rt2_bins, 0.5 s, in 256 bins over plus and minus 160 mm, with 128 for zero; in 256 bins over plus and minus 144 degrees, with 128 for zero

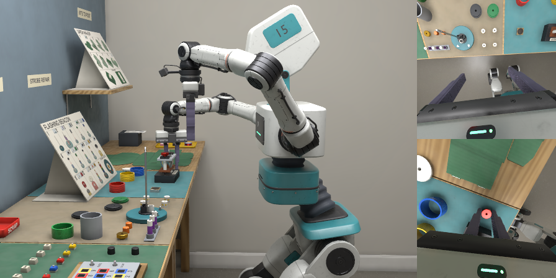R 471 -303 17, 0 0 -100, -99 -12 0, 29. L 397 193 242, 0 0 -100, 0 -100 0, 128. Base. Camera 414 1798 476, -5 -99 -15, -100 5 0

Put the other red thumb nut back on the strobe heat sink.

0 129 131 152 128 128 132 254 128 128 128 128 128 128 0 128 128 128
